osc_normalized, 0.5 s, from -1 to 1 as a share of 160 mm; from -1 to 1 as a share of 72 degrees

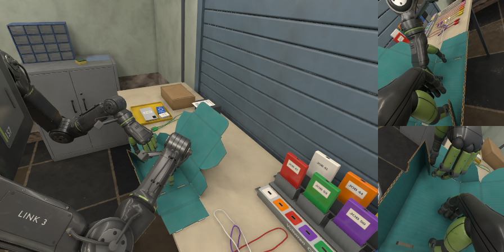R 482 -64 21, -2 -12 -99, 15 98 -12, 53, tips 15 13 124, 21 80 125, 4 81 125, -12 81 122, -28 83 110. L 413 44 60, 6 -7 -100, -59 80 -9, 22, tips 15 -29 124, 21 -66 125, 4 -66 125, -12 -67 122, -28 -68 110. Base. Camera 319 -568 592, 36 76 -55, 91 -42 2

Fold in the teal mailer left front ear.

[0.000, 0.000, 0.000, 0.000, 0.000, 0.000, -0.18, 0.000, 0.000, 0.000, 0.000, 0.000, 0.000, 0.007, -0.005, 0.001, 0.000, 0.000, 0.000, 0.000, 0.000, 0.000, 0.098, 0.149, 0.141, -0.051, -0.037, 0.055, 0.53, -0.005, 0.006, 0.001, 0.000, 0.000, 0.000, 0.000, 0.000, 0.000, 0.000, 0.000, 0.000, 0.000, 0.000, 0.000, 0.000, 0.000, 0.000]
